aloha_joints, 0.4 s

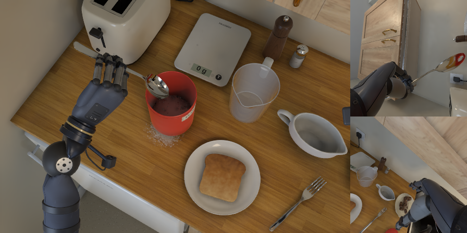R joints 104 11 -75 73 -114 93 -121, 628 2 411, 0 0 -100, 100 0 0, 96, tips 15 -12 123, 21 106 124, 4 106 125, -13 107 122, -28 104 102. L joints 6 24 33 107 83 -29 -101, 576 496 308, 89 43 -12, -40 63 -67, 0, tips 16 -39 123, 21 -52 125, 5 -52 124, -13 -50 122, -27 -51 109. Torso joints 844. Camera 289 187 995, 33 19 -92, 49 -87 -1
[0.102, 0.419, 0.571, 1.876, 1.443, -0.512, -1.759, 0.00, 0.016, -0.039, 0.123, 0.021, -0.052, 0.125, 0.005, -0.052, 0.124, -0.013, -0.050, 0.122, -0.027, -0.051, 0.109, 1.822, 0.190, -1.313, 1.279, -1.994, 1.620, -2.113, 1.00, 0.015, -0.012, 0.123, 0.021, 0.106, 0.124, 0.004, 0.106, 0.125, -0.013, 0.107, 0.122, -0.028, 0.104, 0.102, 0.844]

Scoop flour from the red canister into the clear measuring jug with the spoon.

[0.119, 0.415, 0.544, 1.872, 1.398, -0.497, -1.742, 0.00, 0.016, -0.052, 0.118, 0.020, -0.043, 0.120, 0.005, -0.049, 0.123, -0.012, -0.046, 0.120, -0.027, -0.051, 0.109, 1.821, 0.190, -1.313, 1.277, -1.993, 1.619, -2.115, 1.00, 0.015, -0.012, 0.123, 0.021, 0.106, 0.124, 0.004, 0.106, 0.125, -0.013, 0.107, 0.122, -0.028, 0.104, 0.102, 0.844]
